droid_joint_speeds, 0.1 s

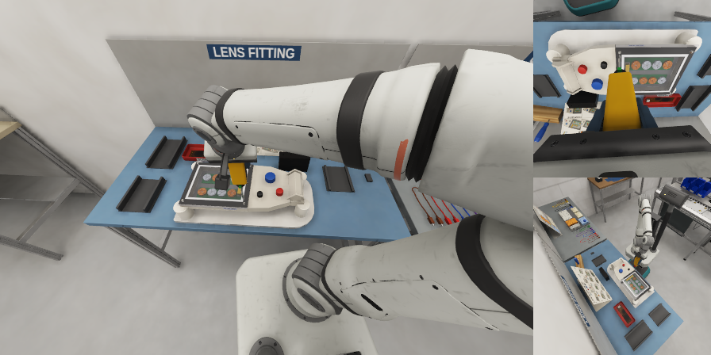R joints -43 -19 129 -22 56 59, 346 170 281, 41 -4 -91, 11 99 0, 42. Torso joints 480. Base. Head -8 51. Camera -1 139 641, 62 -9 -78, -14 -99 0

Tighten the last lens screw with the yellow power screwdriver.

[0.00, 0.00, 0.00, 0.00, 0.00, 0.00, 0.72, 0.000, 0.000, 0.000, 0.00, 0.00, 0.00]
